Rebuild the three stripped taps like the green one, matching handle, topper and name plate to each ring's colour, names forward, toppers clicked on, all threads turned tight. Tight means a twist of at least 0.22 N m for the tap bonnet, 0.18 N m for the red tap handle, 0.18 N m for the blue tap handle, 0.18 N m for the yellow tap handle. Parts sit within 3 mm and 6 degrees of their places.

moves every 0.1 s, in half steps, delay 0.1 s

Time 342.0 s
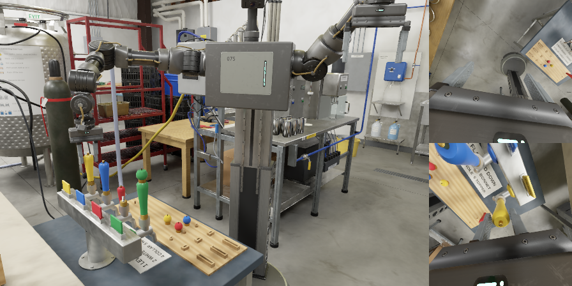C515 R381592514500600500417500445034e382494568 L596499442500600500405500531110e628432496

hold
R500498500500508500500
R500500500500550500500
R500500500500596500500
R500500500498620501500
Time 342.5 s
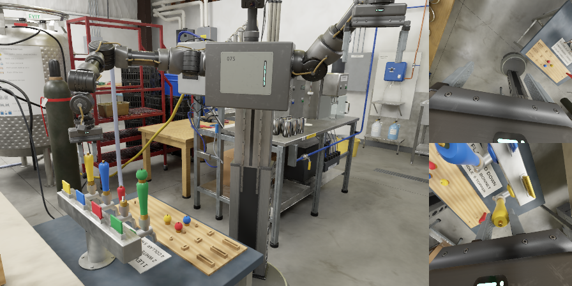C515 R381592514500600500405500469033e382495568 L596499442500600500405500531110e628432496

R500500500500626500500
R500500500500626500500e500512503
R500500500500626500500
R500500500500626500500
R500500500500626500500
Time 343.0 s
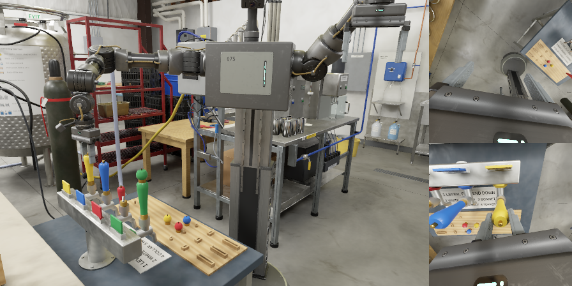C515 R381592514500600500431500572033e381499570 L596499442500600500405500531110e628432496

R500500500500624500500e500506503
R500500500500626500500
R500500500500628500500
R500500500500628500500e500504503
R500500500500628500500e499494498
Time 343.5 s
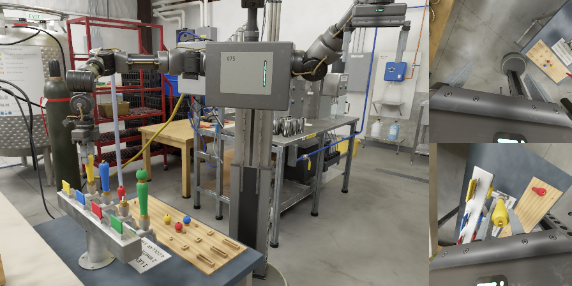C515 R381592514500600500534500594033e381501570 L596499442500600500405500531110e628432496

R501500502500626500500
R501500502500626500500
R501500502502624499500e502498499
R500500500502624499500
R501500502500626500500e500502503
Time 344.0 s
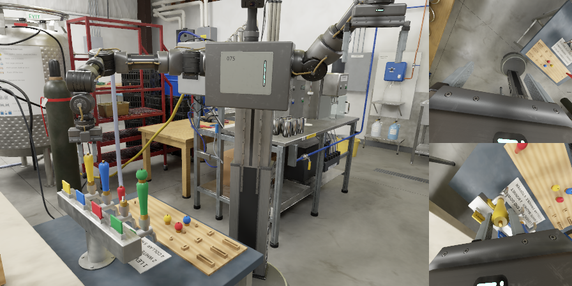C515 R381592514500600500599500511033e381501570 L596499442500600500405500531110e628432496

R501500502500628500500e500496500
R501500502499624498500
R501500502499626498500e498500501 Le498500501
R501500502500618500500
R500500500500576500500
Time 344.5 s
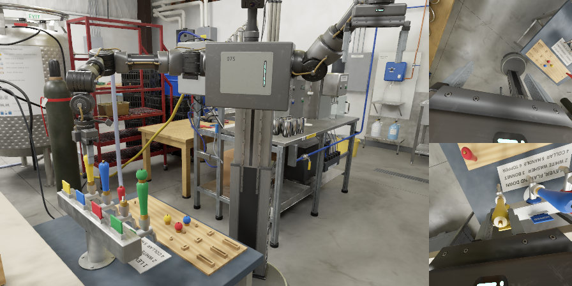C515 R381592514500600500562500422033e381501570 L596499442500600500405500531110e628432496

R500500500499532498500
hold
hold
hold
R501500502500500500510
hold
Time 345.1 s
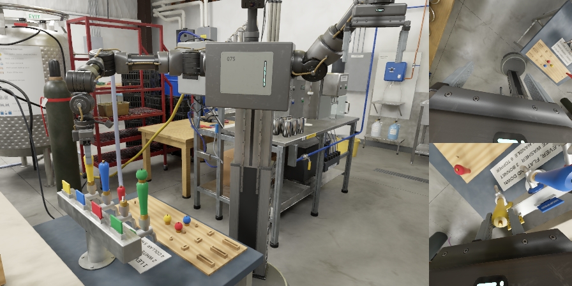C515 R381592514500600500542500409033e381502570 L596499442500600500405500531110e628432496

hold
R500498500
R500498500500472500500
R500500500500426500500
R500500500500390500500
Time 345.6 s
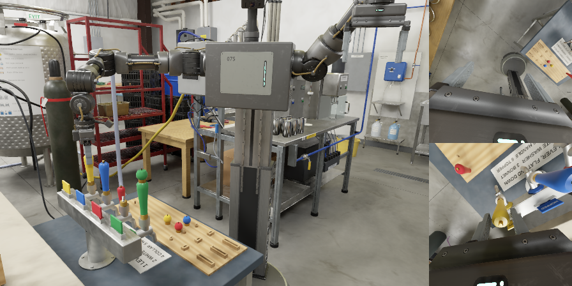C515 R381592514500600500554500416043e381502570 L596499442500600500405500531110e628432496

R500500500500376500500e500484497
R502500499500374500500
R500498500500374500500
R500498500500374500500
R500500500500374500500e500484497
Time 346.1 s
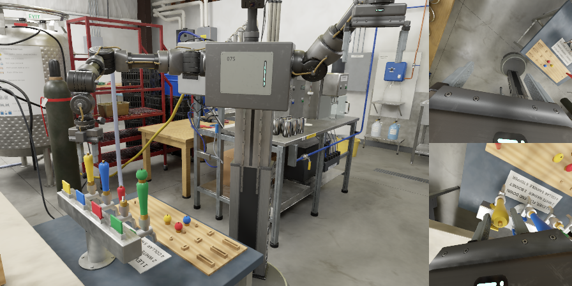C515 R381592514500600500600500509043e381499570 L596499442500600500405500531110e628432496

R500500500500374500500
R500500500500374500500
R500500500500374500500
R500500500500374500500e504484492
R500500500500374500500
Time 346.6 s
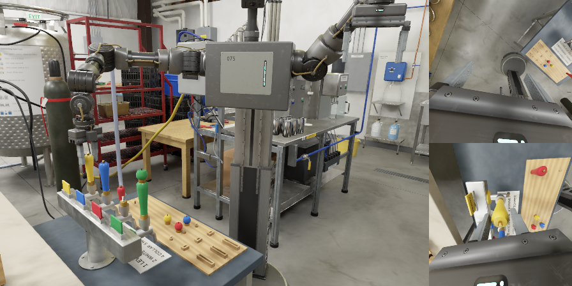C515 R381592514500600500545500589043e382496569 L596499442500600500405500531110e628432496

R500498500500374500500e500496500
R500498500500374500500
R501500502500374500500
R500500500500376500500e500500500
R500500500500372500500
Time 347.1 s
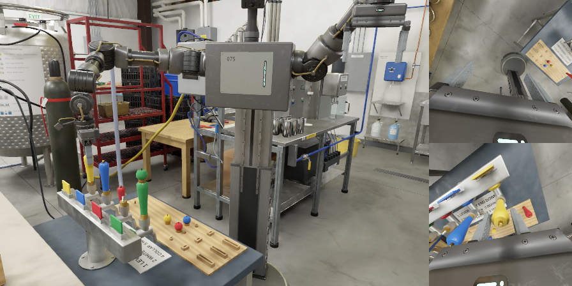C515 R381592514500600500431500572043e382494568 L596499442500600500405500531110e628432496

R500500500500374500500
R502498499500374500500e497504505
R501500502500374500500
R500500503500374500500
R500500500500374500500
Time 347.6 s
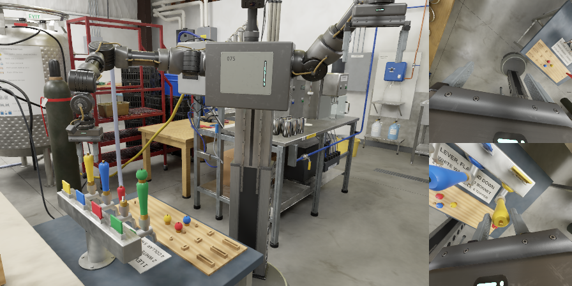C515 R381592514500600500402500480043e382495568 L596499442500600500405500531110e628432496

R500500500500376500500
R500500500500400500460
R500500500500446500460
R500498500500484500460
R500500500500500500464
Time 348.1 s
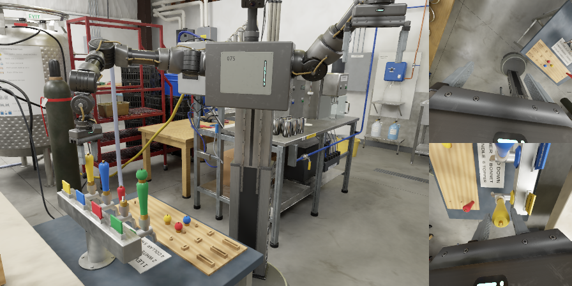C515 R381592514500600500455500411036e382493567 L596499442500600500405500531110e628432496

hold
hold
R500500500500526500500
R500500500500574500500
R500500500500610500500
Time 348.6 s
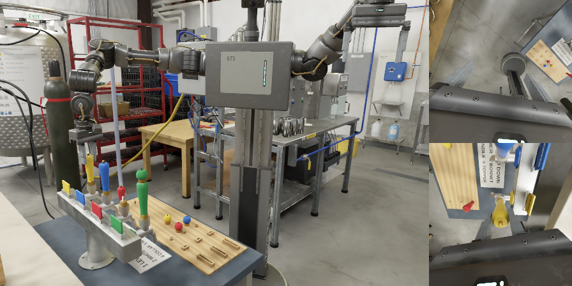C515 R381592514500600500449500414033e382493567 L596499442500600500405500531110e628432496

R501500502500624500500
R501500502500626500500
R501500502500626500500
R501500502500626500500
R501500502500628500500e498508504
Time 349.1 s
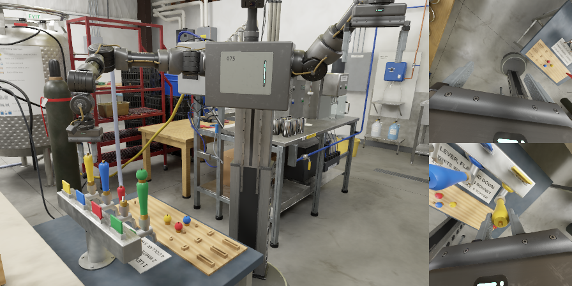C515 R381592514500600500400500501033e382497569 L596499442500600500405500531110e628432496

R501500502500626500500
R501500502500626500500
R501500502500628500500
R501500502500626500500
R501500502500626500500e497508503
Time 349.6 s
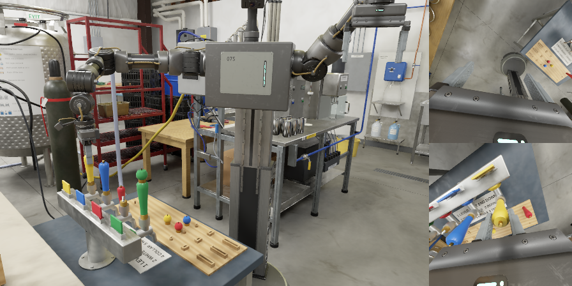C515 R381592514500600500468500595033e381501570 L596499442500600500405500531110e628432496

R500500500500626500500e499494498
R500500500500626500500
R500500500500626500500
R500500500500628500500e498500501
R500500500500628500500e499492498
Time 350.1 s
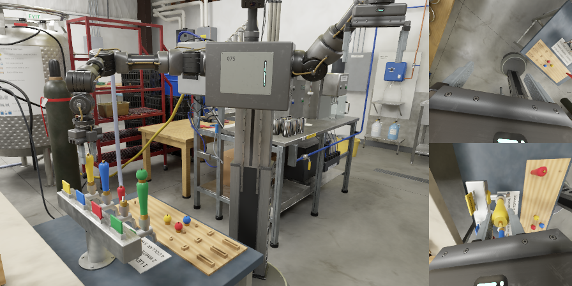C515 R381592514500600500563500578033e381502570 L596499442500600500405500531110e628432496

R500500500500626500500
R500500500500626500500
R500500500500598500500e500498500
R500500500500552500500
hold
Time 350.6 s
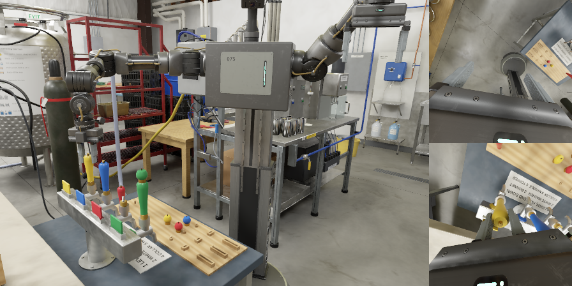C515 R381592514500600500599500483033e381502571 L596499442500600500405500531110e628432496

hold
hold
R500500500500522500500
R500500500500544500500
R500500500500554500500
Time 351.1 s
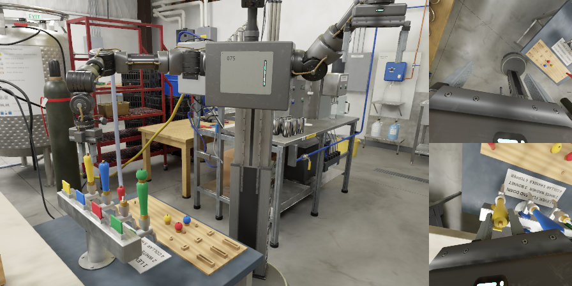C515 R381592514500600500594500466033e381502571 L596499442500600500405500531110e628432496

R500500500500556500500
R500500500500556500500
R500500500500556500500
R500500500500556500500
R500500500500554500500e500498500
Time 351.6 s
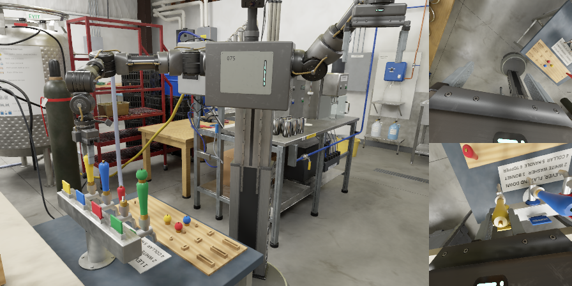C515 R381592514500600500567500426033e381504571 L596499442500600500405500531110e628432496

R501500502500536500500
hold
hold
hold
R500500500500502500510
hold
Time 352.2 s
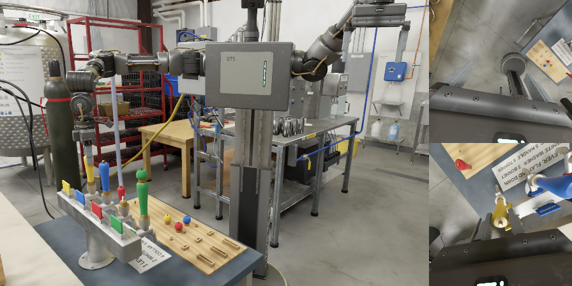C515 R381592514500600500551500414033e381503571 L596499442500600500405500531110e628432496

hold
hold
R500494500
R500474500e500480503
R501448502500496500505e499456506
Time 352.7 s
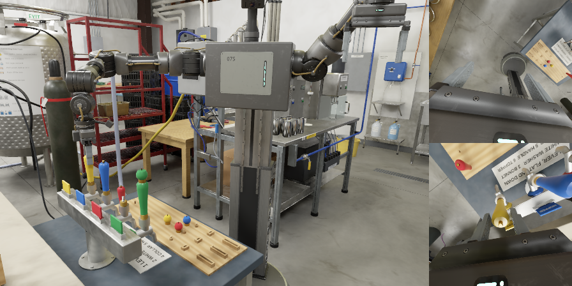C515 R381592514500600500550500414043e381503571 L596499442500600500405500531110e628432496

R502420509500472500500e500432513
R505406522500444500500e500424526
R512420552500420500500e496440552
R519452583502406499500e492466579
R523484600502398499500e491496593
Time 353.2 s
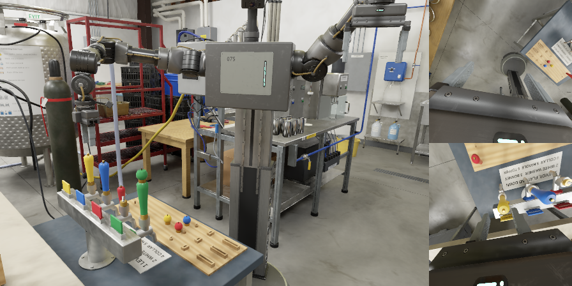C515 R382574519499600499577500436048e381488577 L596499442500600500405500531110e628432496

R525512603502394499500e492522594
R526540598500394500500
R527562584500394500500
R527586568501394502500
R527606558501394502500
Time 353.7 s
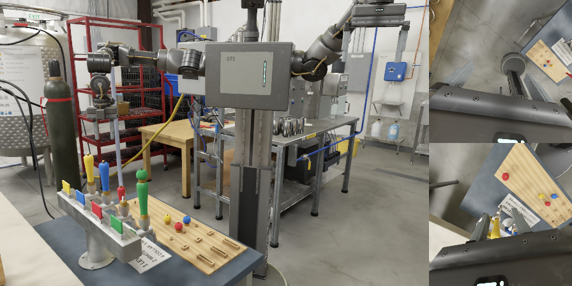C515 R389581545500600499595500532048e379496603 L596499443500600500405500531110e628432496

R524618545500396500500
R519620536500398500500
R514622527500396500500
R511624522500396500500
R509614514500406500500e499540457
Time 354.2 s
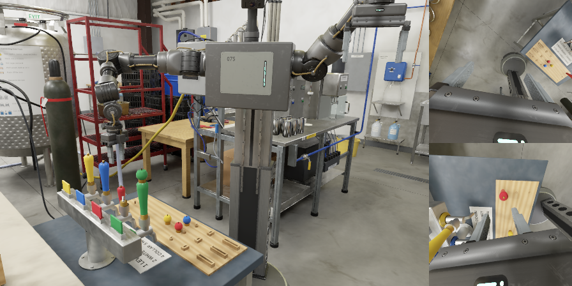C515 R394608555500600500539500592048e379503602 L596499442500600500405500531110e628432496

R504600507498420501500e502548465
R501570502497448500500e504540479
R500542500499472498500e503526487
R502518499e502516496
R500506497498498501500
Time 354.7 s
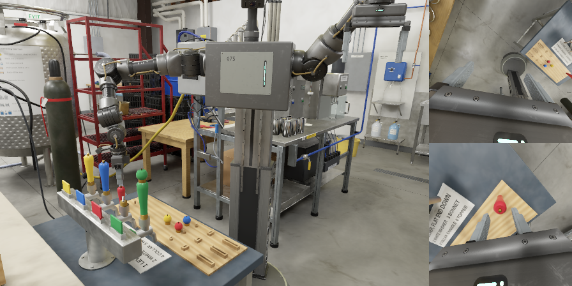C515 R395631557501600500480500598048e379513593 L596499442500600500405500531110e628432496

hold
hold
hold
R500516500
R500536500e504524489
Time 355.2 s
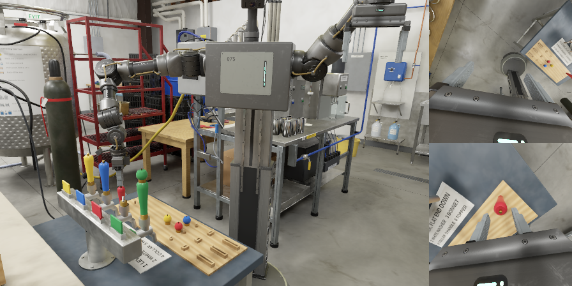C515 R395632557500600500480500598048e379514593 L596499442500600500405500531110e628432496

R501548502
R501546502
R500536500
R500524500
R500512500
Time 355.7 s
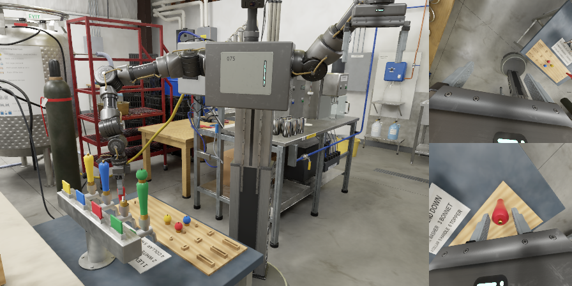C515 R395643557500600500480500598048e380521589 L596499442500600500405500531110e628432496

hold
R500500500
R500500500500500500460
R500500500500500500460
R500500500500500500460
hold
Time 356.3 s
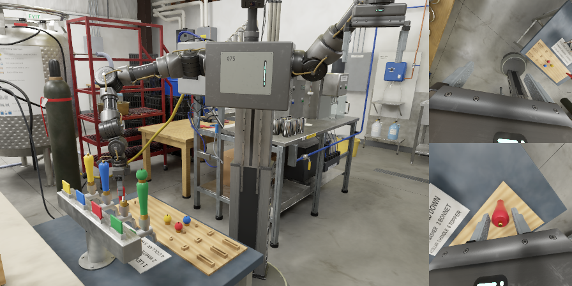C515 R395643557500600500480500598040e381521588 L596499442500600500405500531110e628432496

R500498500500500500466
hold
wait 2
R500476500500496500500
R503450497500488500500
R513424481500458500500
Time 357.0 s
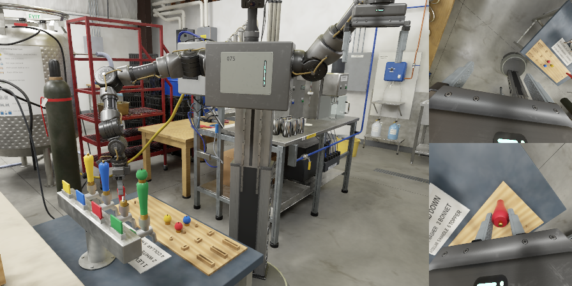C515 R395642557500600500479500598033e380520589 L596499442500600500405500531110e628432496

R526412463500424500500
R540410439500404500500
R549416421503398500500e499470439
R552422409503396500500e504470414
R549428405501398502500e508464408
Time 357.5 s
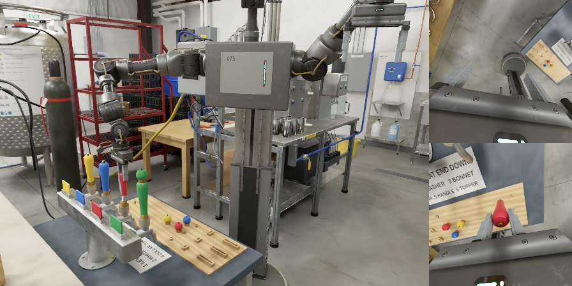C515 R403620546500600500425500566033e379511587 L596499443500600500405500531110e628432496

R548430404500398500500e515462405
R546432401500396500500e521460403
R540434400500398500500e527460406
R537438397500398500500e535456404
R534442393500398500500
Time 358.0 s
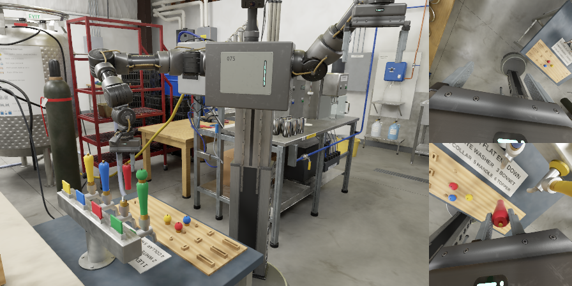C515 R416601518500600500404500471033e386499558 L596499442500600500405500531110e628432496

R528446389500398500500
R526450386500396500500
R523452386500396500500
R519454387500400500500
R515462392498404501500e569464423
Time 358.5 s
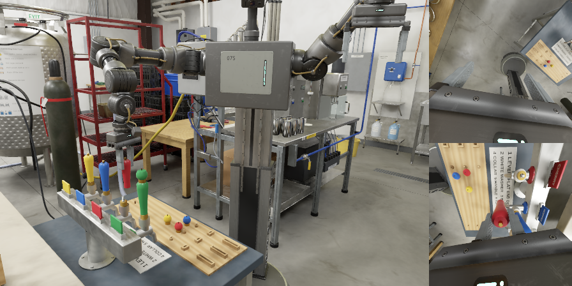C515 R423588489500600501465501406033e400490535 L596499442500600500405500531110e628432496

R509478413497418500500e560476438
R505496439498436501500
R502512470500458500500
R500520490500474500500
R498516501
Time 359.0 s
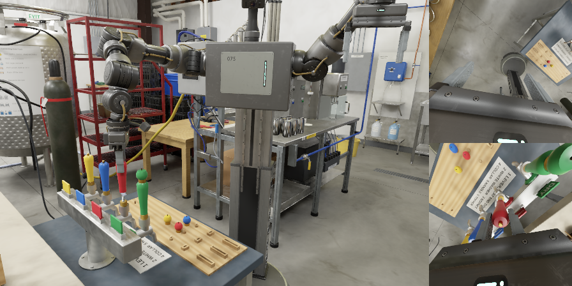C515 R425585472500600500522500402033e410487525 L596499442500600500405500531110e628432496

hold
hold
hold
hold
R500500500
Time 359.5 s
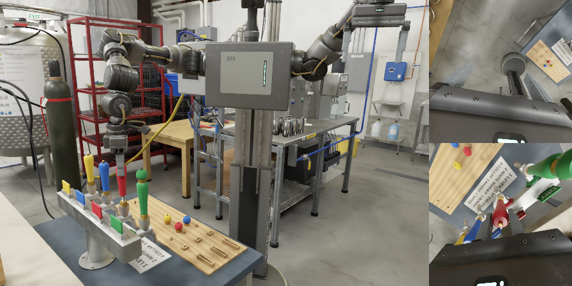C515 R425587472500600500524500403033e410488525 L596499442500600500405500531110e628432496

R500502500
R500506500
R500508500
R500508500
R502508499
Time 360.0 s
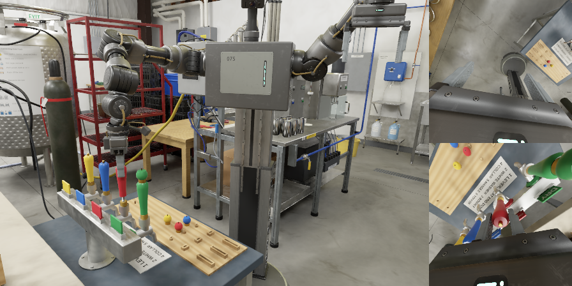C515 R425588472500600500524500403033e410489524 L596499442500600500405500531110e628432496

R500508500
R501510502
R501510502
R500508500
R498504501
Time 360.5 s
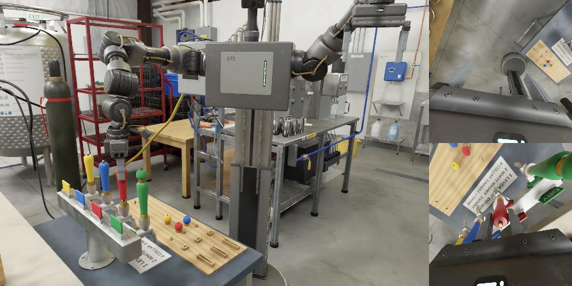C515 R425591472500600500524500403033e410491524 L596499442500600500405500531110e628432496

R498502501
R500500500
hold
hold
R500500500500548500500
R500500500500596500500
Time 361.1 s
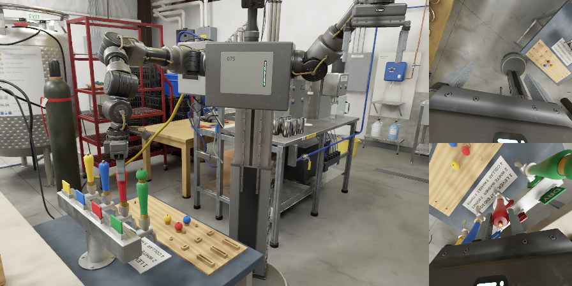C515 R425591472500600500521500402033e410492524 L596499442500600500405500531110e628432496

R500500500500620500500
R500500500500622500500
R500500500500624500500
R500500500500624500500
R500500500500622500500e497514503
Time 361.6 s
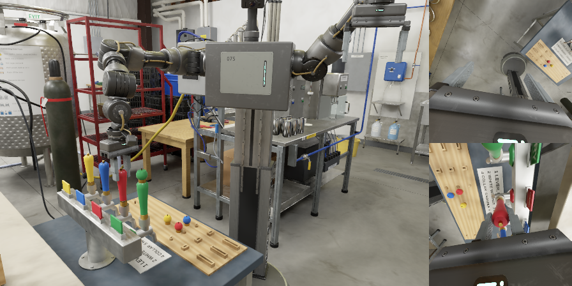C515 R425591472500600500433500426033e408497525 L596499442500600500405500531110e628432496

R500500500500622500500e500502500
R500500500500622500500e497498500
R500500500500624500500e498504501
R500500500500624500500e500498500
R500500500498624501500
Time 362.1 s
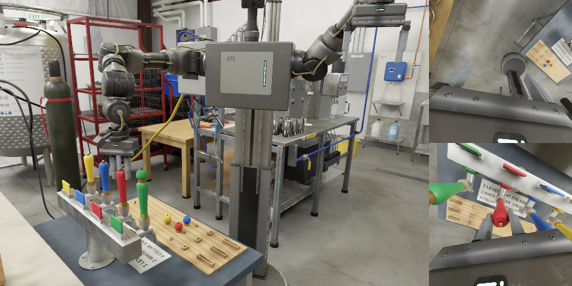C515 R425591472500600501406500535033e408499526 L596499442500600500405500531110e628432496

R500500500500622500500e501498502
R500500500500624500500e500500500
R500500500500622500500e500496500
R500500500500624500500e496500501
R500500500500624500500e500496500
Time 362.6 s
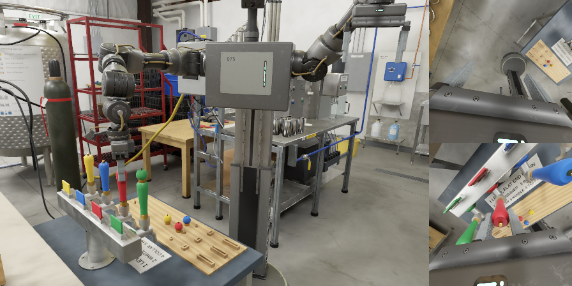C515 R425591472500600500488500599033e407499526 L596499442500600500405500531110e628432496

R500500500500624500500
R500500500498624501500e497502503
R500500500500622500500e498498501 Le499500498
R500500500500622500500e502492499
R500500500500624500500
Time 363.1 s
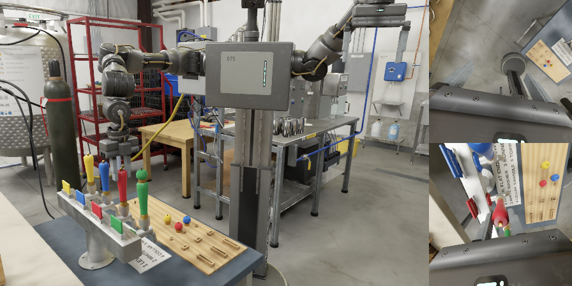C515 R425591472500600500576500565033e407499526 L596499442500600500405500531110e628432496

R500500500500622500500e500504503
R500500500500622500500
R502500499500622500500e498514501
R500500500500616500500
R500500500500574500500
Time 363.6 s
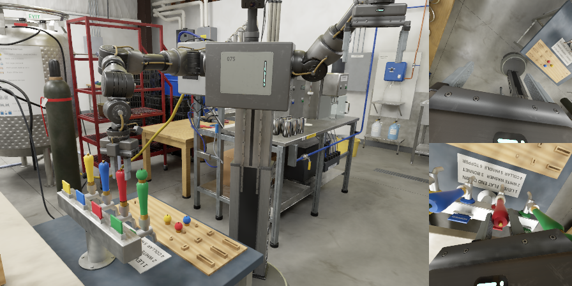C515 R425591472500600500592500462033e407501526 L596499442500600500405500531110e628432496

R500500500500532500500
hold
hold
R500500500500500500510
hold
